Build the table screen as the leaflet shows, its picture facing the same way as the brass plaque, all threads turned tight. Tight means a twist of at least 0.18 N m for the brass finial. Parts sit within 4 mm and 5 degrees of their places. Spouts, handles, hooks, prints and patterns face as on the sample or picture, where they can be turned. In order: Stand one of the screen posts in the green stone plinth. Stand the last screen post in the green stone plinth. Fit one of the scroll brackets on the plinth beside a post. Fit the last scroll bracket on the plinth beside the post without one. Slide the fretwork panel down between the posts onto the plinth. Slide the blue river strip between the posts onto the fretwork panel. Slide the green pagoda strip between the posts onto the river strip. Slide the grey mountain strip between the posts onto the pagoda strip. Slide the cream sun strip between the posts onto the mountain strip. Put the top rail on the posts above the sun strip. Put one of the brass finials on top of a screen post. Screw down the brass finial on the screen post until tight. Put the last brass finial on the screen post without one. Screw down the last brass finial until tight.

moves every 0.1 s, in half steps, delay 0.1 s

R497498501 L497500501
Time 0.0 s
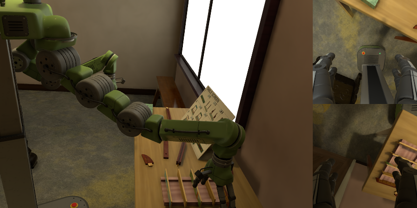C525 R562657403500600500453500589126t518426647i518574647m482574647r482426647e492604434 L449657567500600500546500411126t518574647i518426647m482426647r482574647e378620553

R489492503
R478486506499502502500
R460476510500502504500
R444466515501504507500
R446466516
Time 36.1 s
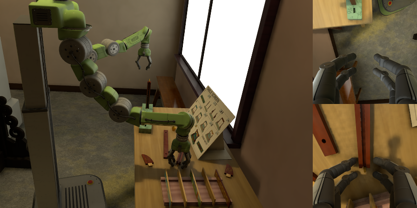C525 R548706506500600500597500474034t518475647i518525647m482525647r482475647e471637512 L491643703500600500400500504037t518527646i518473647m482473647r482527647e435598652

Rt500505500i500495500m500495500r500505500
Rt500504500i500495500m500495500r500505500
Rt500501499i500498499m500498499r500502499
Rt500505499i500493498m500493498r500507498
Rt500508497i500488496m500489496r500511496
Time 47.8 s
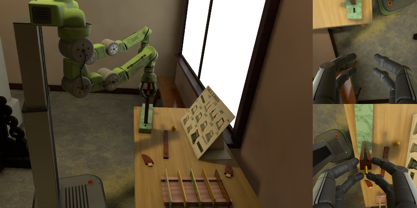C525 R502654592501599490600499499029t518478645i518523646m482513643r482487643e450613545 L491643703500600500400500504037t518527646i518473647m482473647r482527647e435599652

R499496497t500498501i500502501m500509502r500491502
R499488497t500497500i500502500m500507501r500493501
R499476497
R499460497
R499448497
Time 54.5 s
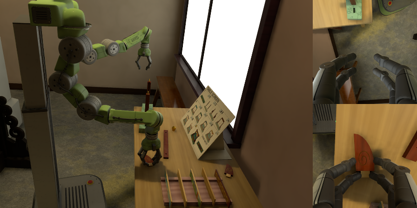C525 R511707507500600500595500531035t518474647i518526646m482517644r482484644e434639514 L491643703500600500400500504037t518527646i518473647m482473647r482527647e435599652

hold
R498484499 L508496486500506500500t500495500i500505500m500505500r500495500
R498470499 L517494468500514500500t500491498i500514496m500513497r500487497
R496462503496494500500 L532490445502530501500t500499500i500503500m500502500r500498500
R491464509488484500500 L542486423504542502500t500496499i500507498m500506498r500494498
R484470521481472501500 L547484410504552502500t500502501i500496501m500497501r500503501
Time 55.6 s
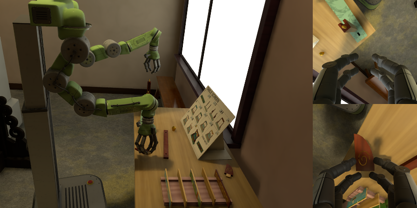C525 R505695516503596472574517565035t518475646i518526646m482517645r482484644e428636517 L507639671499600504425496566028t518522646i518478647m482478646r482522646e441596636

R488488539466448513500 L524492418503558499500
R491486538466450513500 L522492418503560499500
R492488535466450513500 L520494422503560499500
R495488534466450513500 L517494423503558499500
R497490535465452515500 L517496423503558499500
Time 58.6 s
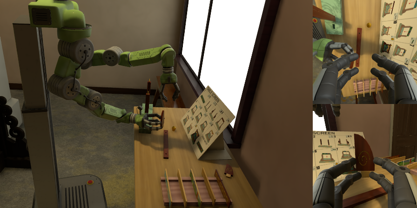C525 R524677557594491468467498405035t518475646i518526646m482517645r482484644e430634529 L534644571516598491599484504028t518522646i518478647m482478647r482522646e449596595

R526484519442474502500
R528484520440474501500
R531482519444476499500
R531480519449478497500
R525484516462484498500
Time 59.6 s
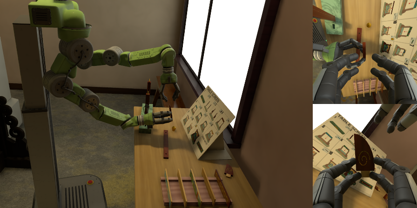C525 R536671565598482506493437423035t518475646i518526646m482517645r482484644e429633522 L534644571517598491599484504028t518522646i518478647m482478647r482522646e449596595

hold
L497504501500498500500t500498499i500503499m500503499r500498499
L498514499t500491497i500513496m500513496r500488496
L501526498499496502500t500498499i500503499m500503499r500498499
L502540496499496502500t500492498i500513496m500512496r500488497
L504546497498496499500t500503502i500494502m500494502r500505502
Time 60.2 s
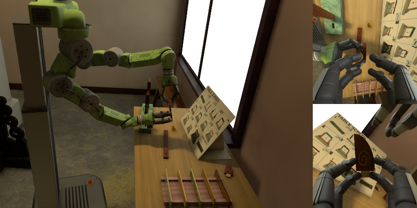C525 R536671565598482506493436423035t518475646i518526646m482517645r482484644e429633522 L534648571516598491599485506016t518517645i518485645m482485644r482516644e450598594

L505548496i500494502
L504538497t500505502m500492503r500507503
L501526498
L500514500
hold
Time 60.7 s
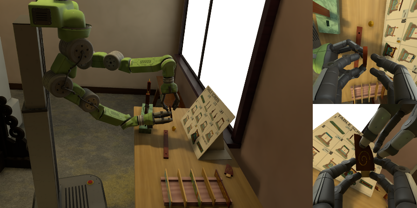C525 R536671565598482506493436423035t518475646i518526646m482517645r482484644e429633522 L536658570516598491598485508023t518520646i518480646m482480647r482520647e451603594

hold
hold
L497500501
Lt500495500i500504500m500505500r500495500
hold
Lt500495500i500504500m500505500r500494500
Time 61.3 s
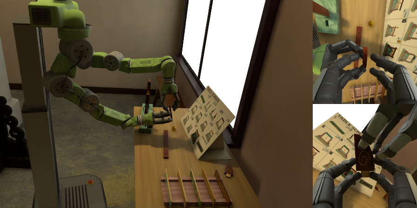C525 R536671565598482506493436423035t518475646i518526646m482517645r482484644e429633522 L536658570516598491598484508020t518517647i518482646m482482647r482518647e451603594

Lt500495500i500504500m500505500r500494500
Lt500495500i500504500m500505500r500494500
Lt500495500i500504500m500505500r500494500
Lt500495500i500504500m500506500r500494500
Lt500501500i500505501m500506500r500494500
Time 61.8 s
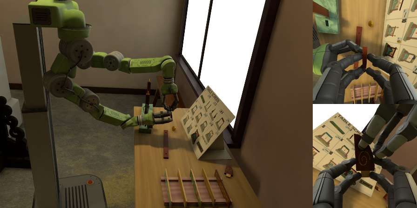C525 R536671565598482506493436423035t518475646i518526646m482517645r482484644e429633522 L536658570516598491598484508008t518511647i518487646m482488647r482510647e451603594

L497498501i500499500m500507499
Lt500492497i500509496m500511495r500491496
Lt500477489i500526485m500528484r500475484
Lt500467480i500541471m500542468r500462469
Lt500466477i500545465m500544463r500460465
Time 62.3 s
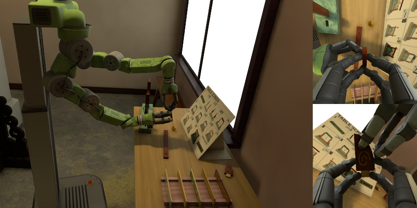C525 R536671565598482506493437423035t518475646i518526646m482517645r482485644e429633522 L536658570516598491598484508003t518508646i518489646m482493646r482502645e451603594

Lm500543464
Lt500468478m500543465r500461467
hold
Lt500473483i500539473m500538473r500467475
Lt500477487i500534479m500533479r500471481
hold
L497496501r500471480
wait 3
Rt500508498i500488497m500496499r500504499
Rt499500500i500499500m500499500r500501500
Rt500499500i500501500m500501500r500499500
Rt500498500i500501500m500502500r500498500
Rt500498500i500502500m500502500r500498500
Rt500497500i500502500m500503500r500497500
Rt500493500i500507499m500512500r500489501
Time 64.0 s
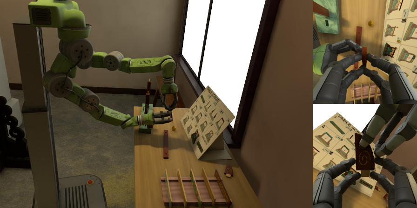C525 R536671565598482506493437423040t518473646i518529647m482519646r482482644e429633522 L536658570517598490598484508003t519508646i518489646m482493646r482502644e451603594

Rt500495501i500507500m500512501r500487502 Lt500482490i500527485m500526485r500478486
Ri500504500r500489502 Lt500484492i500523488m500522488r500481489
Ri500499500m500505500r500493501
R493498501t500498500i500500501m500504500r500495501
R482500499i500501500r500496500
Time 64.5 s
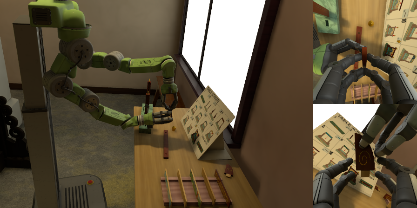C525 R536671565598482506493436423052t518467647i518535647m482532647r482469646e429633522 L536658570516598491598484508004t519509646i518489646m482493646r482503645e451603594

R464504499i500501500
R446508498
R445508497m500501500
R458506498
R475502500
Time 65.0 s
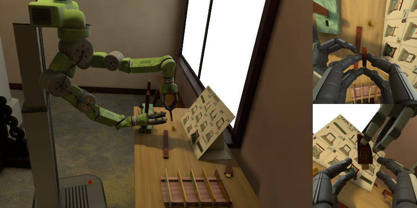C525 R527672564598482506493436423054t518465647i518535647m482534647r482465646e424632519 L536658570516598491598484508004t519509646i518489646m482493646r482503645e451603594

hold
hold
hold
hold
hold
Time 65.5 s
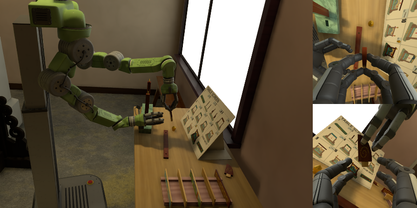C525 R524673564598482506493436423054t518465647i518535647m482535647r482465646e423632518 L536658570516598491598484508004t519509646i518489646m482493646r482503645e451603594

hold
R496498503
hold
R496498503
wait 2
R493500492507504499500
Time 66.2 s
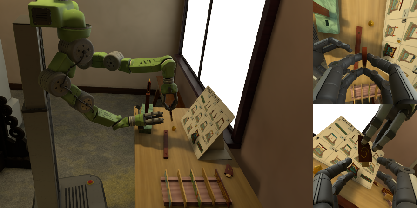C525 R523673564598482506493436423054t518465647i518535647m482535647r482465646e423632518 L536658570516598491598484508004t519509646i518489646m482493646r482503645e451603594

R487500482514510499500
R479502468527520497500
R471506457540530494500
R470508451548534492500e514508524
R470508451551536489500
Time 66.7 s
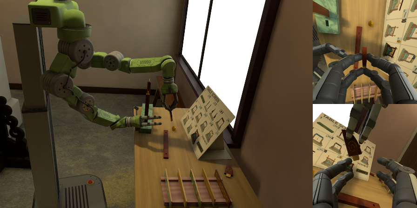C525 R519674556597480486478456413054t518465647i518535647m482535647r482465646e424634519 L536658569516598491598484508004t519509646i518489646m482493646r482503645e451603594

R471506452552538488500
R472506455552538485500
R473506458551538482500
R475506459549540481500
R476504460550540479500
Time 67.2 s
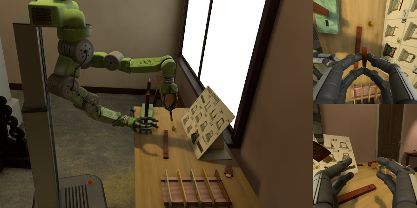C525 R512676543584484448447502415054t518465647i518535647m482535647r482465646e427636525 L536658570516598491598484508004t519509646i518489646m482493646r482503645e451603594

R478502461549540477500
R477502462546538475500
R477502462544540474500
R477502462544540474500
R479502463543540471500
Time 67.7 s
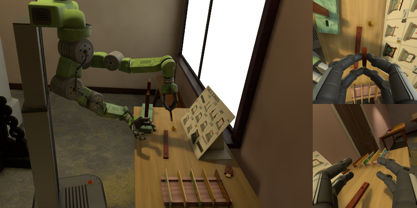C525 R506678532558498418428546448054t518465647i518535647m482535647r482465646e431636530 L536658570516598491598484508004t519509646i518489646m482493646r482503645e451603594

R481502464541540470500
R481500464540542469500
R479498463538542468500
R480498462536542467500
R483498461536544467500
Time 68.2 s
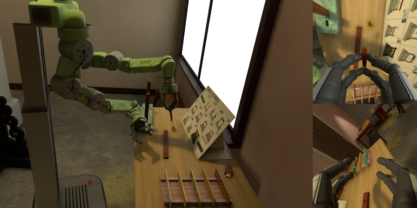C525 R500679521527519406435576497054t518465647i518535647m482535647r482465646e434634530 L536658570516598491598484508004t519509646i518489646m482493646r482503645e451603594

R483498461534544466500
R483494461533546465500e504484484 Le502502501
R484492459531546464500
R489490458530546466500
R490488456530546466500 L493500501502500501500
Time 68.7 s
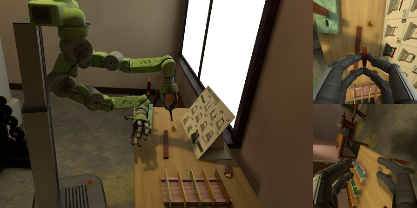C525 R495679511499545410470585543054t518465647i518535647m482535647r482465646e434632525 L536658570516598491598484508004t519509646i518489646m482493646r482503645e451603594

R494484456530548466500 L482502499506500501500
R497480455528550465500 L468508501510500503500
R502476455526550464500 L449518502519502506500
R503476456525548466500 L436526501529504509500
R506474455527548467500 L434530505535504510500t500482491i500526487m500525486r500479487
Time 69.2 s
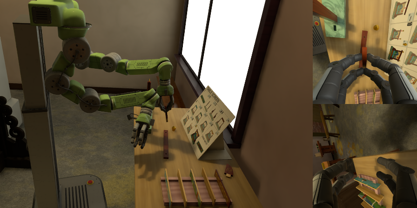C525 R495675499481570431520572567054t518465647i518535647m482535647r482465646e433632520 L528661570513599501599487505004t519509646i518489646m482493646r482503645e447605592

R509472455526550469500e505496491 L437532507537502511500t500479488i500530483m500529482r500474483e478514474
R512468454524550468500 L440532510537502511500t500475486i500534479m500533478r500470480
R514468453525550470500 L439532515537504511500t500473483i500538475m500537474r500467475
R515466451526550469500 L439532519538504509500t500470480i500541470m500540469r500463471e478520479
R513466450526552469500 L441534525536504508500t500467478i500544466m500543465r500461467e477524483
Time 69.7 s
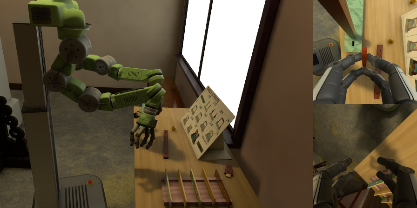C525 R498668488479589461567543561054t518465647i518535647m482535647r482465646e435629516 L512670573505594533600495499003t519508646i518489646m482493646r482502644e440608586

R515462447525552470500 L448538533532502508500t500468478e482526490
R519458444527550471500 L458540539527502508500t500470480i500542469m500541468r500463470e486528497
R521460441526548473500 L476536535t500476486i500536478m500534477r500470479e491530504
R523460442525544475500 L491526529506500501500t500482490i500528485m500526484r500477486
R519466453519534481500 L498512517t500485493i500523489m500522488r500482490
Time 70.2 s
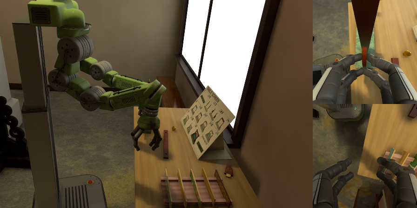C525 R504659474492599491595510528054t518465647i518535647m482535647r482465646e441623508 L502679582500585552600501497003t519508646i518489646m482493646r482502644e435616585

R510476469512522486500 Li500523488
R503486486 Lt500484492
L497498501
R497498501500500500500
hold
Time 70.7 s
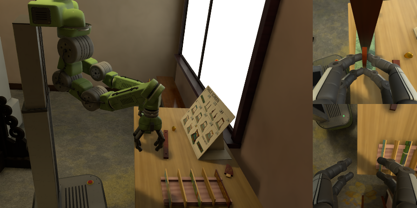C525 R507655468500600500599500516054t518465647i518535647m482535647r482465646e444620503 L502680583500585553600501497004t519509646i518489646m482493646r482503645e434617586

R497498501
hold
L498502504
L498506508
L499506511
L500506509
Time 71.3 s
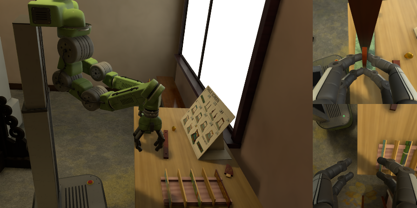C525 R507655468500600500599500516054t518465647i518535647m482535647r482465646e444620503 L502681584501585553600501497004t519509646i518489646m482493646r482503645e434617586

L499508506
L498510504
L497512501
L497510501501498498500
Lt500482490i500525487m500525486r500479487
